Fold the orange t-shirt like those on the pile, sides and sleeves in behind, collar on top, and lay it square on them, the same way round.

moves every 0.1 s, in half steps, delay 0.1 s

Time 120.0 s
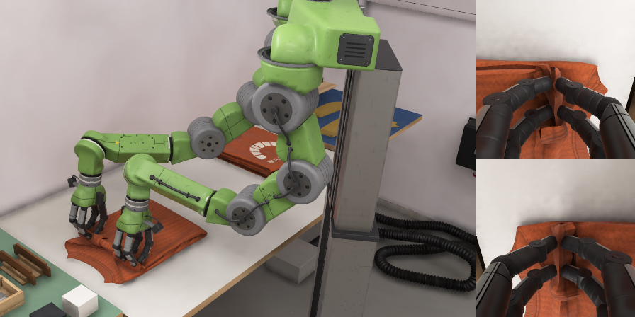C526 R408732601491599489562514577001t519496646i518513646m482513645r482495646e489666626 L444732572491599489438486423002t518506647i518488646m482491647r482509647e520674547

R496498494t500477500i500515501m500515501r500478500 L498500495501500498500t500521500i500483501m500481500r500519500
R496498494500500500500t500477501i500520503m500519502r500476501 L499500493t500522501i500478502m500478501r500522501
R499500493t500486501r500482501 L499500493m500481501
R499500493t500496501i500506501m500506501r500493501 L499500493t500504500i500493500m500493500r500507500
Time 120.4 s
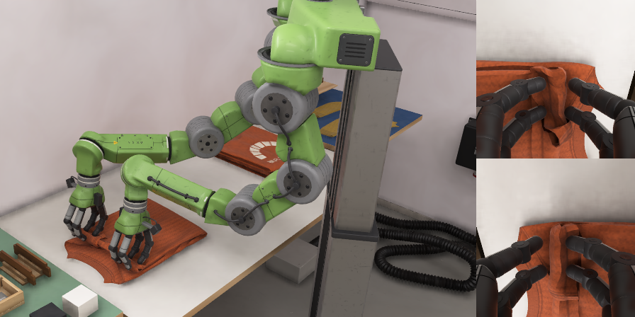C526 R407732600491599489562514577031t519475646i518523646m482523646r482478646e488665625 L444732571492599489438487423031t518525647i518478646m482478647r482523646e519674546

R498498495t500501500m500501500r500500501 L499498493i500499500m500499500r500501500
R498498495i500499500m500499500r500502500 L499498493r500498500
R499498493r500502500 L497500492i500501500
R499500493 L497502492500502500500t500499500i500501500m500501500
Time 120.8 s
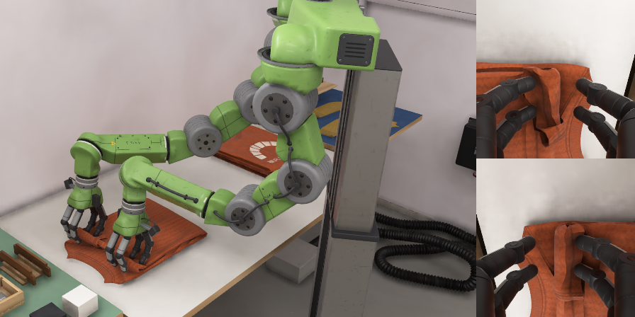C526 R407732599491599489562514577041t519471646i518529647m482529646r482471647e487664624 L443732569492599489438487423042t518529647i518471646m482471647r482529646e519674546

R498500495 L498500495
R498498495498500499500 L500500496
R498498495i500499500 L500500496
R501500498500500500500
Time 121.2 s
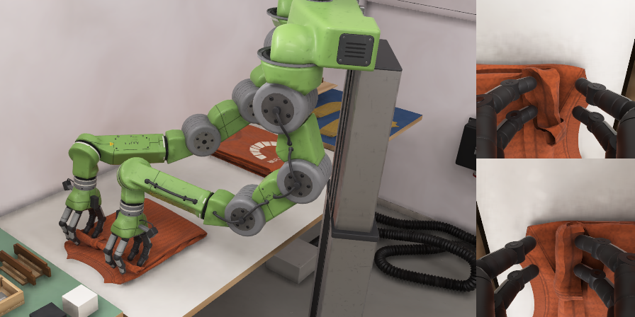C526 R406732597491599489562514577041t519472646i518529647m482529646r482472647e486663624 L442733568492599489437487423041t518528647i518471646m482471647r482528646e519674546

hold
R502498501 Lm500501500
hold
Ri500499500 L500498500
R499498497 L497498497
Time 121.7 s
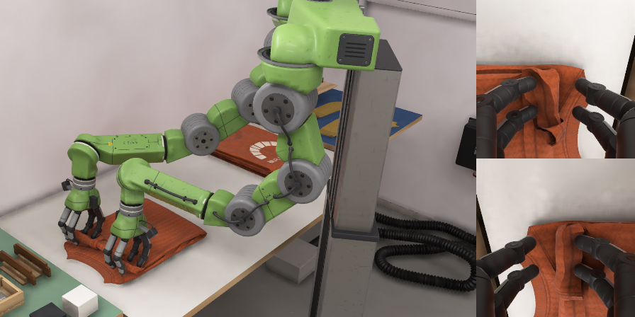C526 R406732597492599489562514577040t519472646i518528647m482529646r482472647e485662623 L442733568492599489437487423041t518528647i518471646m482472647r482528646e519674546

R496500494 L495500491499500502500
R492500488499500502500 L494500489
R491498485497500503500 L492500488497498501500
R491500485m500499500 L490500487497498503500
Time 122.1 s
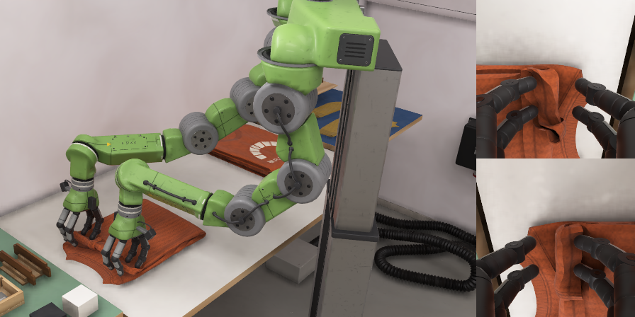C526 R404733596491599489562514577040t519472646i518528647m482529646r482472647e484661623 L441733566491599489438486423041t518528647i518471646m482472647r482528646e519674546

R490500487 L491500485
R490500487499500502500 L491500485498500504500
R492500488498500504500 L490500487i500501500
R494500489 L492500488497500501500
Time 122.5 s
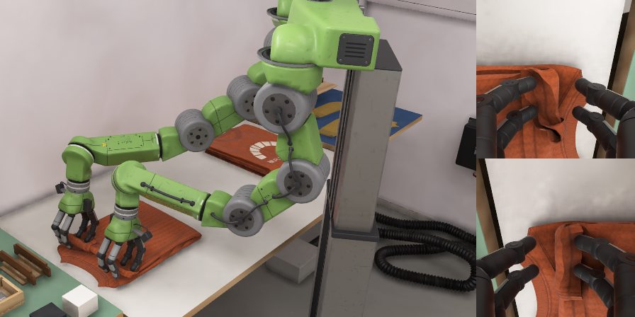C526 R402733592490599487562516577040t519472646i518528647m482528646r482472647e481658621 L438733563490599488438484423041t518528647i518471646m482472647r482528646e518674546

R495500491497500501500m500499500 L495500491497500501500
R498498495 L498500495
hold
Rm500499501
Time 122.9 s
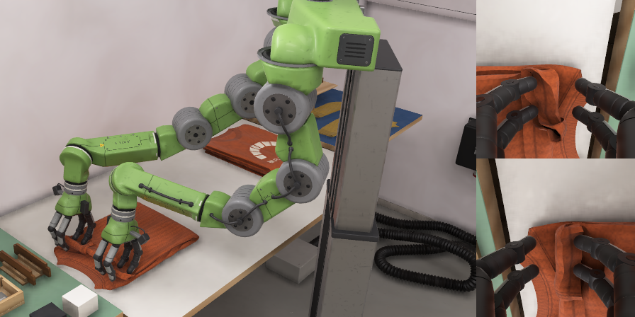C526 R400733590489598486562517577040t519472646i518528647m482528646r482472647e480657620 L437733561489598486439483423040t518528647i518472646m482472647r482528646e517674546

hold
Ri500500499
R502490501 L500488500
R502472501 L500472500
R502452501 L502452501
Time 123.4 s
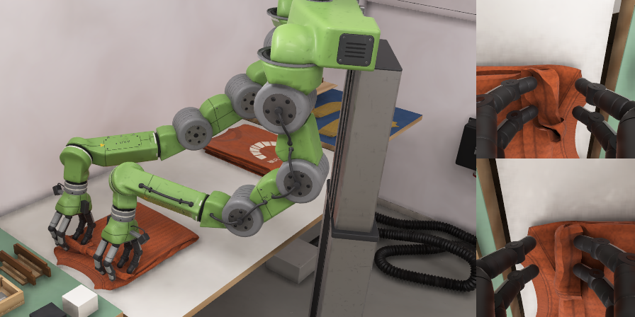C526 R400732590489598486562517577040t519472646i518528646m482528647r482472647e480657620 L437732561489598486439483423040t518528647i518472646m482472647r482528646e517674546

R502436501i500500501 L503438503
R509430509502500501500m500500499 L509430510
R519430522 L517430521
R526436531 L525436528
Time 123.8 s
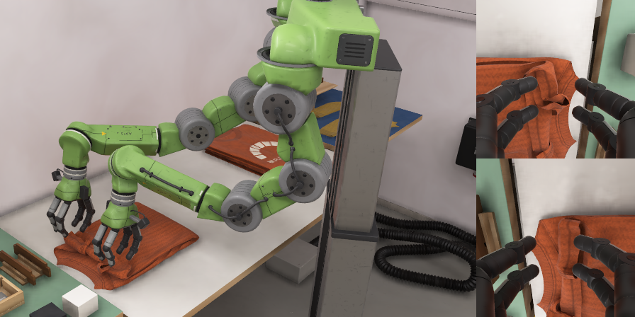C526 R401720591489598487562518577040t519472646i518528647m482527647r482472647e482658621 L437720562489598487439482423040t518528647i518472646m482472647r482528646e517670546

R530442535m500501500 L529442537
R532450541 L532450541501500498500
R535458544502500496500 L536458542
R538464547 L538462547503500497500
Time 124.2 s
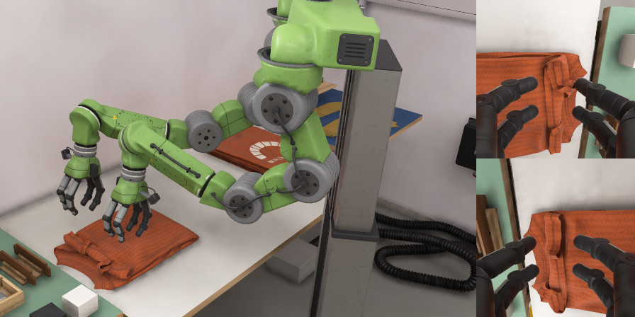C526 R407707598488598487562518577040t519472646i518528647m482528647r482472647e488660625 L443707569489598487439483423040t518528647i518472646m482472647r482528646e518666547

R542468554503500497500 L543466552
R539474550503500497500 L540476548502500496500
R534482541503500497500 L532484541
R522492525 L522490525503500499500
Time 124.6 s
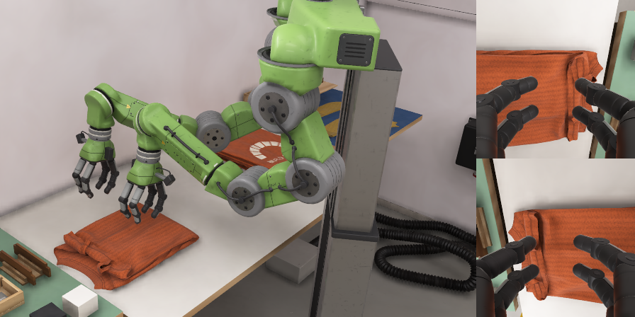C526 R415700609489599488562516577040t519472646i518528647m482528647r482472647e494662630 L452700580490599488438485423040t518528647i518472646m482472647r482528646e520662548

R509498510
L502500501
R502500501501500498500
hold
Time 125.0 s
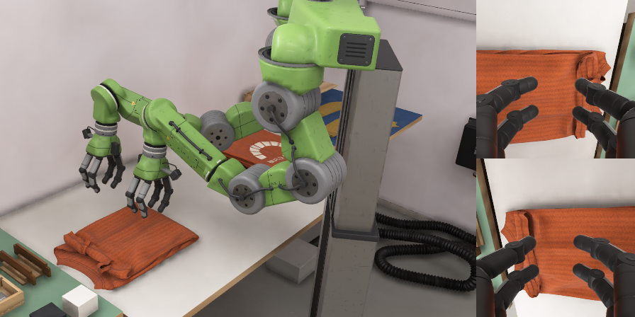C526 R418699612490599489562515577040t519472646i518528647m482528647r482472647e496662631 L454699583491599489438486423040t518528647i518472646m482472647r482528646e521662549

hold
hold
hold
L503498499
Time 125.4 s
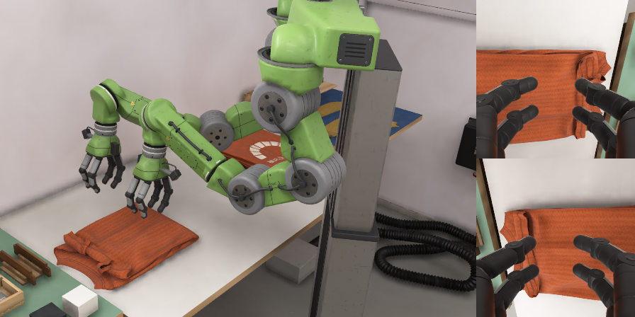C526 R418699612491599489562514577040t519472646i518528647m482528647r482472647e496662631 L454699583491599489438486423040t518528647i518472646m482472647r482528646e521661549

R503500499
L502498501
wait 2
R503496499 L503498499e500492500
R503486499e498488499 L503488499e500480500
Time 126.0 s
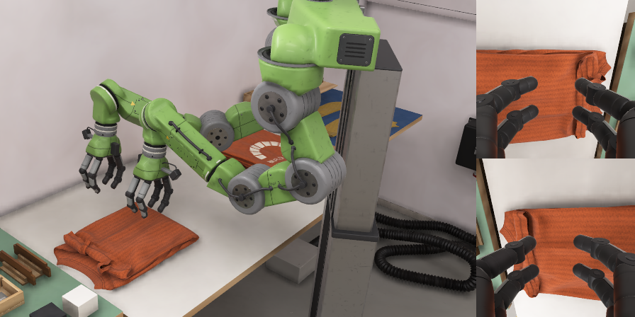C526 R418699612491599489562514577040t519472646i518528647m482528647r482472647e496662631 L454699583491599489438486423040t518528647i518472646m482472647r482528646e521661549

R502472501e497474501 L503472499e499468502
R502458501e497460501 L503458499e497460501
R502446501e497452501 L502448501e497452503
R503444499e496450500 L504446502e497448503
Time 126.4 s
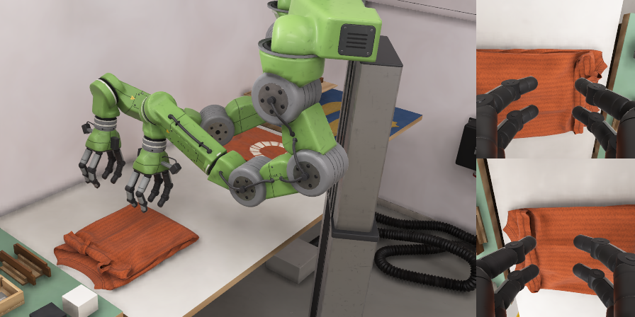C526 R418694612491599489562514577040t519472646i518528647m482528647r482472647e496657631 L454693583491599489438486423040t518528647i518472646m482472647r482528646e521655549

R503448499e498452499 L504450500e497452501
R502458501e498456499 L503458499e497458501
R502472501e500464500 L500470500e497466501
R502486501
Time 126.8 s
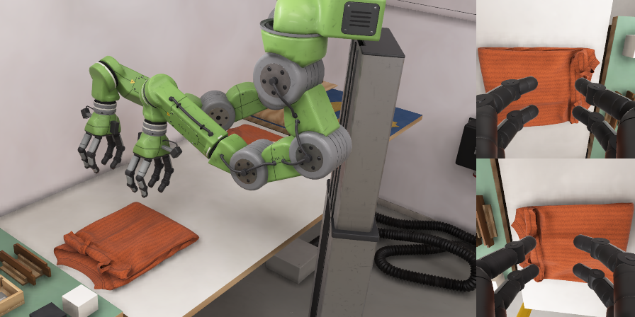C526 R418683612491599489562514577040t519472646i518528647m482528647r482472647e495647631 L454682583491599489438486423040t518528647i518472646m482472647r482528646e521644549

L503498499
hold
hold
hold
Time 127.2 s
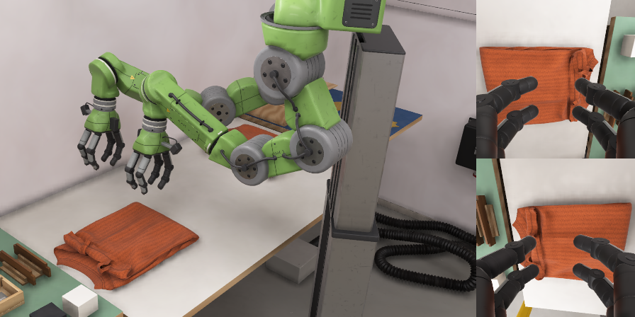C526 R418681612491599489562514577040t519472646i518528647m482528647r482472647e496644631 L454681583491599489438486423040t518528647i518472646m482472647r482528646e521642548

B500500499
B499501492
B496503479
B493506464
B491508451
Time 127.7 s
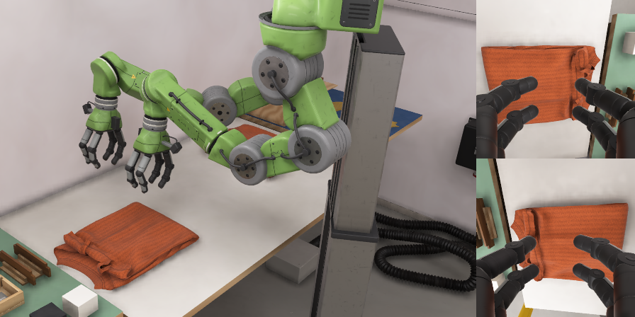C526 R419681616491599489564514575040t519472646i518528647m482528647r482472647e498644632 L455681585491599490436486425040t518528647i518472646m482472647r482528646e521642549

B490510440
B488511433
B488511430
B488511430
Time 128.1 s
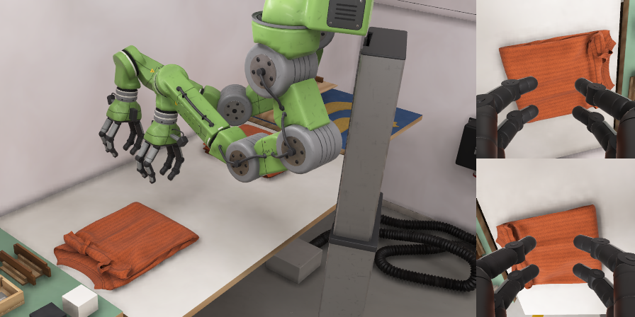C526 R430681635489599491576514563040t519472646i518528647m482528647r482472647e510644637 L460681599489599491424486437040t518528647i518472646m482472647r482528646e518642551

B489511433
B489510439
B491508449
B493506461
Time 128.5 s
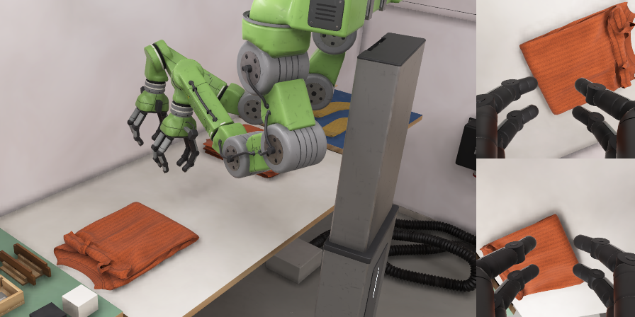C526 R447681654487599493588514546040t519472646i518528647m482528647r482472647e525644640 L469681613487599494413486454040t518528647i518472646m482472647r482528646e516642555

B496504475
B498502488
R500500500 B500502490
B500505480
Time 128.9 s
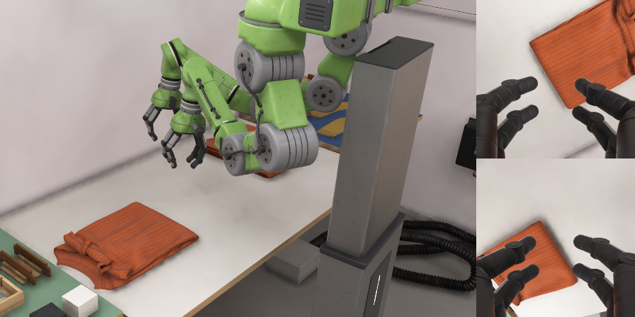C526 R455681661487599495591514539040t519472646i518528647m482528647r482472647e532644641 L473681618487599495409486461040t518528647i518472646m482472647r482528646e515642556

B499509465
B499512452
L504496495500500500500 B499514441
B499516434
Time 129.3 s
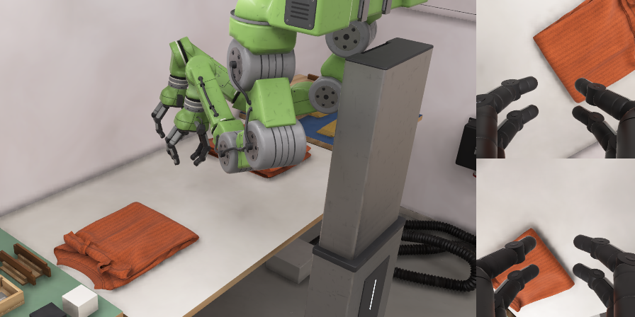C526 R462681669487599496595514529040t519472646i518528647m482528647r482472647e537644641 L476681624486599496406486470040t518528647i518472646m482472647r482528646e512642558

B499518429
B500518429
L498500499 B500517431
B500515436
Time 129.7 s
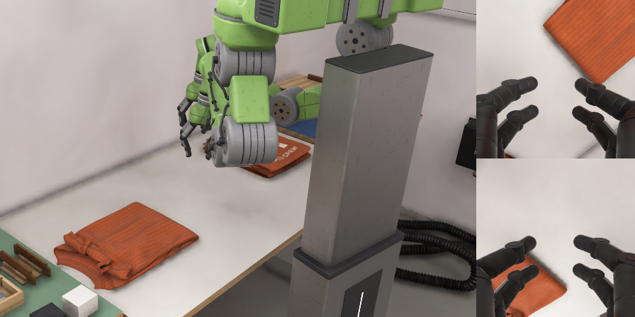C526 R480681682486599499599514509040t519472646i518528647m482528647r482472647e547644639 L485681636486599499401486491040t518528647i518472646m482472647r482528646e506642564

B500513445
B499510457
B499507470
B500504484
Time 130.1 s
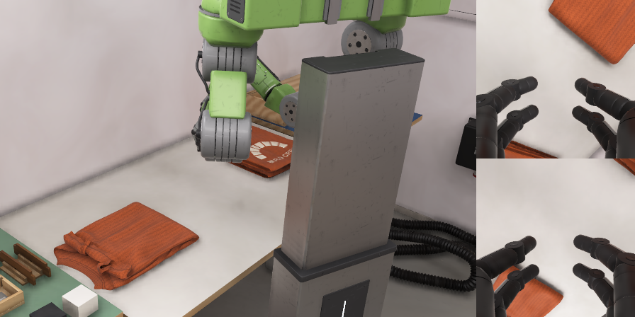C526 R498681691486599501599514491040t519472646i518528647m482528647r482472647e557644636 L493681644486599501401486509040t518528647i518472646m482472647r482528646e502642570

hold
hold
hold
hold
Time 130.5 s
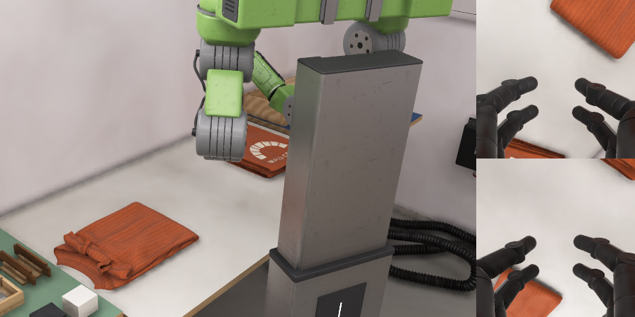C526 R499681691486599502598514489040t519472646i518528647m482528647r482472647e557644636 L494681645486599502402486510040t518528647i518472646m482472647r482528646e501642570

hold
L500498496
R504502491500506500500 L491500496500506500500
R505508483498512499500 L482502496499512497500
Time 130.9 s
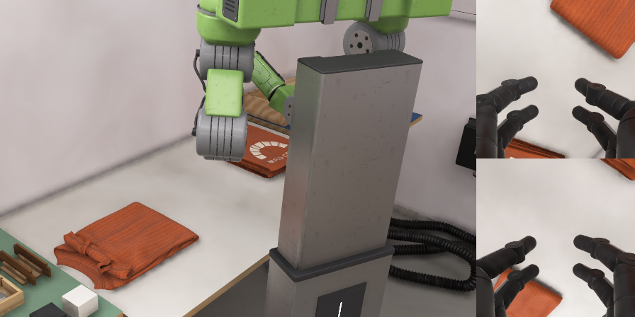C526 R499681691486599502598514489040t519472646i518528647m482528647r482472647e557644636 L494681645486599502402486510040t518528647i518472646m482472647r482528646e501642570

R509512475496516498500 L476504494499516497500
R509514471497520497500 L470504493499520497500
R511518465497524497500 L463506490499524497500
R511522461495526496500 L458508490497526497500
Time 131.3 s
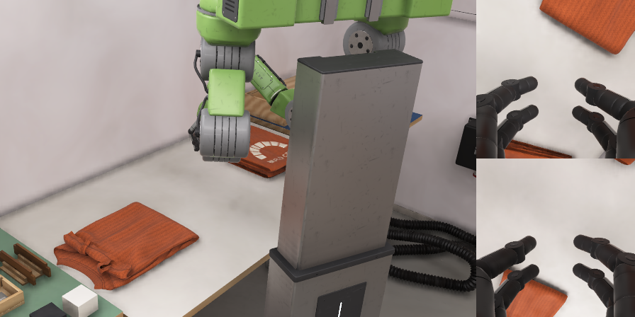C526 R501684687488599501597512478040t519472646i518528647m482528647r482472647e559647633 L489682644488599502403488522040t518528647i518472646m482472647r482528646e500642569

R511524455495530498500 L454510490497532497500
R510526452495534496500 L449510491497534497500
R508528451493536495500 L449512491497534497500
R507528450493536497500 L451514492497536497500
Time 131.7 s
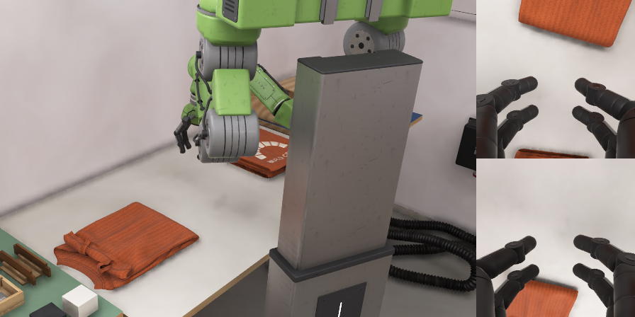C526 R503689677490600501589509456040t519472646i518528647m482528647r482472647e562652626 L479684642492600502411492544040t518528647i518472646m482472647r482528646e498642568

R505526450493534495500 L453514492497536497500
R504526451493534495500 L455514493497536497500
R501526452493534497500 L457514494497536497500
R500528452493536497500 L459516493497536497500
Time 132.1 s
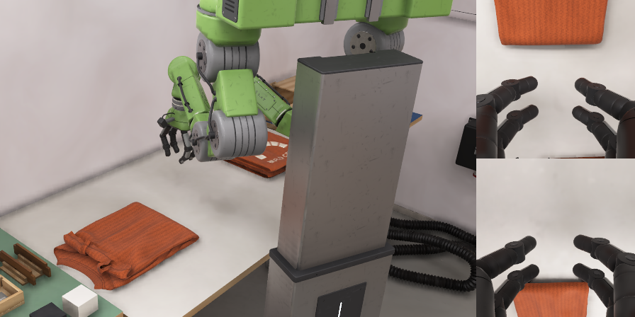C526 R504695667493600498574504433040t519472646i518528647m482528647r482472647e565656621 L468688641496600501426496567040t518528647i518472646m482472647r482528646e496641569

R499526453493536495500 L463516495500534496500
R498524455495534496500 L464516497499534497500
R496524455495534498500 L463516499498536499500
R494524454495536498500 L466518498500536500500
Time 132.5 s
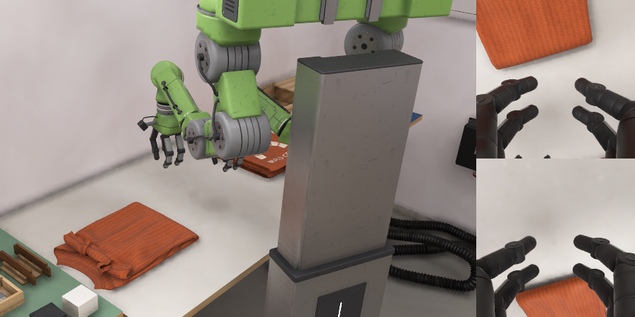C526 R503701657496600495554498416040t519472646i518528647m482528647r482472647e567659616 L459691640500600500446500584040t518528647i518472646m482472647r482528646e493641572

R493524451496536498500 L466518498500536500500
R491524450496536500500 L463518499502536501500
R490522449496536500500 L463518499501536503500
R487522450496536500500 L465518500501536503500
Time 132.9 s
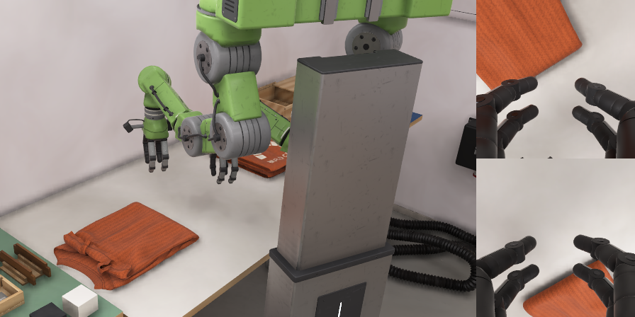C526 R501707646495600493529495404040t519472646i518528647m482528647r482472647e569663612 L451696641501600500472500596040t518528647i518472646m482472647r482528646e490641574

R485522450494536499500 L467520501500536500500
R483522451495536498500 L470524500500536500500
R480522452496536498500 L473526501501536503500
R477524453496536500500 L476526500502534501500
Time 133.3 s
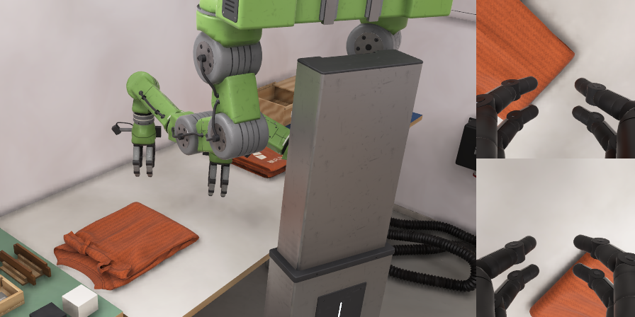C526 R497712635494599491502491400040t519472646i518528647m482528647r482472647e570665609 L443701641501600500499500600040t518528647i518472646m482472647r482528646e486641577

R475522454496536500500 L480528500502534501500
R474522456496536500500 L487530501500536500500
R470524458496536500500 L492532499499536502500
R467524461494536499500 L496538498499536502500
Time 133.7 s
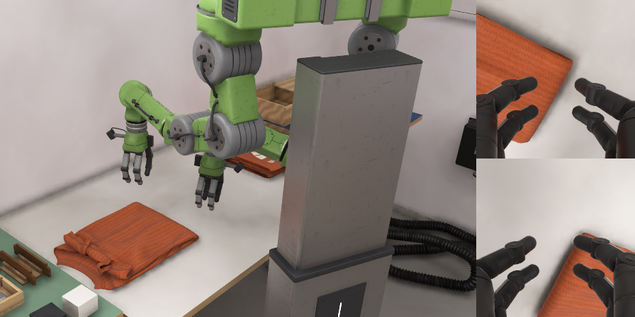C526 R491717625493599490475489404040t519472646i518528647m482528647r482472647e569666608 L438707641501600500526500596040t518528647i518472646m482472647r482528646e484642579

R466522468496532498500 L504542502499532502500
R467520470496530498500 L509546504497528503500
R470518474496526498500 L511546505496526505500
R475514478498522499500 L514542504497522503500
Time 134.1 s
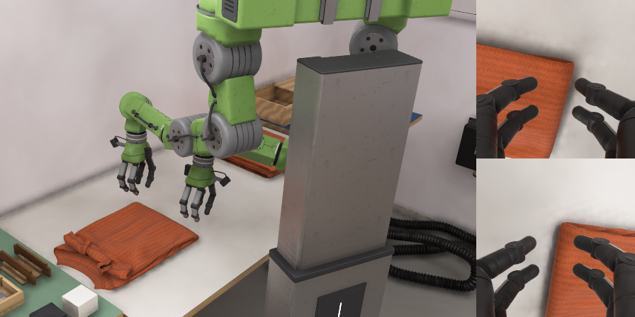C526 R483723618492599489452487414040t519472646i518528647m482528647r482472647e564665607 L438717642499600498549502587040t518528647i518472646m482472647r482528646e483644581

R481510483500516500500 L513534506499516502500
R488506488500510500500 L512526503499512502500e499502506
R494502493500506500500 L506512501e500498504
Le499500502
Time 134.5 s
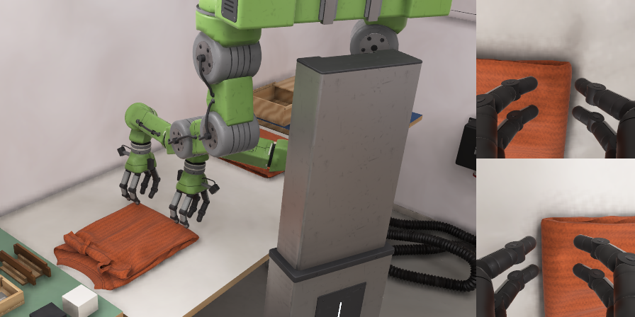C526 R478725614492599490441487421040t519472646i518528647m482528647r482472647e560664606 L440725643497600496561505579040t518528647i518472646m482472647r482528646e483646582

R502498501499500502500
R502498501 L503498499
hold
hold
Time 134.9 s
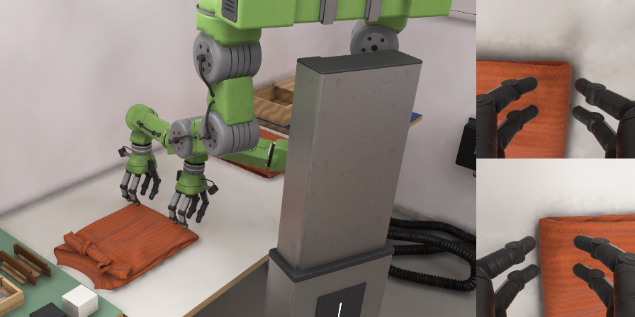C526 R478726614491599489440486421040t519472646i518528647m482528647r482472647e559664606 L440726643497600496561505579040t518528647i518472646m482472647r482528646e483646582

hold
hold
L504498500
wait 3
R504506502 L503506499
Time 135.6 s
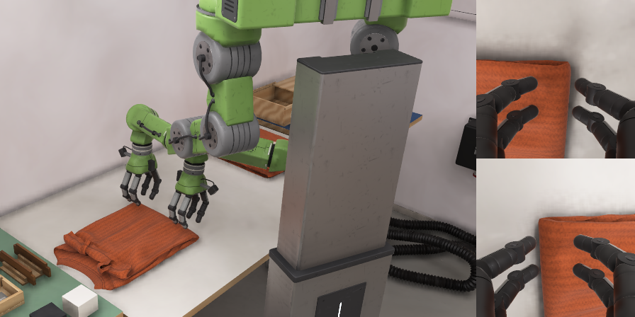C526 R478726614491599489440486421040t519472646i518528647m482528647r482472647e559664606 L440726643497600496561505579040t518528647i518472646m482472647r482528646e484646582

R504514502 L503512499500502500500
R502520501 L504518500
R503522499 L504520500
R504524500500502500500 L504520500
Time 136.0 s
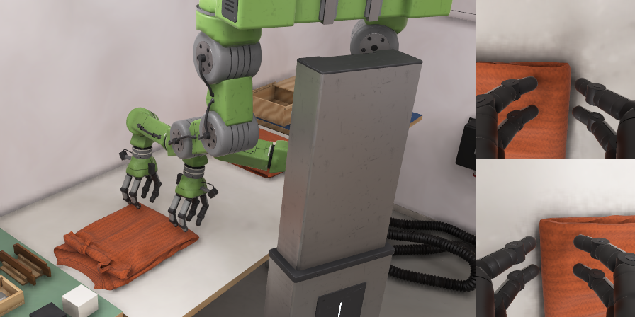C526 R478729614491599489440486421040t519472646i518528647m482528647r482472647e559664607 L441729643497600496562505579040t518528647i518472646m482472647r482528646e483646583

R504522500 L504518500
R502520501 L505518498
R502518501500500500500 L504516500
hold
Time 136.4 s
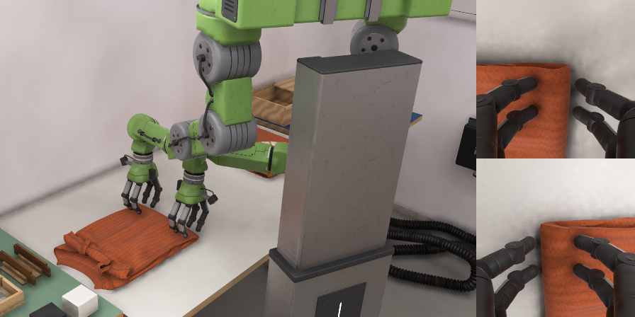C526 R478735615492599489439486422040t519472646i518528647m482528647r482472647e559664607 L441734643497600496562505579040t518528647i518472646m482472647r482528646e483648584

hold
hold
hold
R503500499 L503500499
R503502499
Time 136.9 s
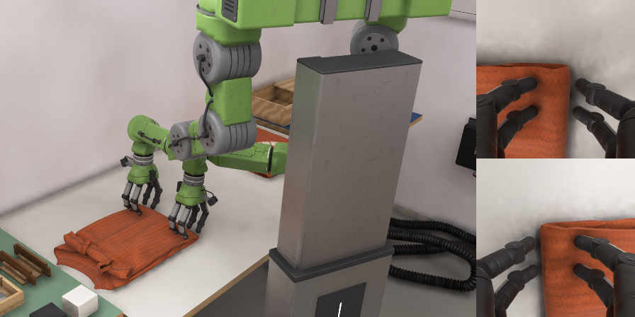C526 R478735615492599489439486422040t519472646i518528647m482528647r482472647e559664607 L441734643497600496562505579040t518528647i518472646m482472647r482528646e483648584

R503502499 L503502499
R501502498 L501502498
R501504498 L501502498
R503506499 L503502499
